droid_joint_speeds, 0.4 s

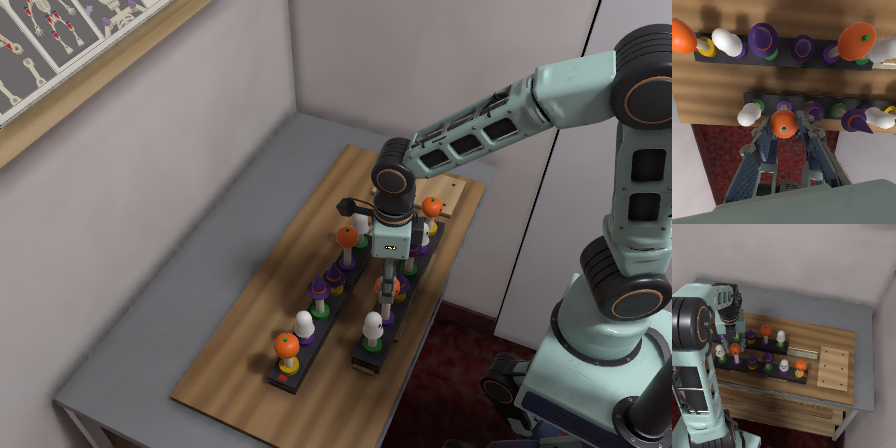R joints -34 8 -18 124 4 48 -12, 379 109 164, 0 0 -100, 43 -90 0, 42. Torso joints 284. Base. Camera 90 715 1035, 38 -57 -73, -84 -54 -1

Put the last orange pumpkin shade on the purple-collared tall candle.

[0.01, 0.07, 0.01, 0.03, 0.03, -0.09, -0.03, 0.59, 0.000, 0.000, 0.000, 0.000]
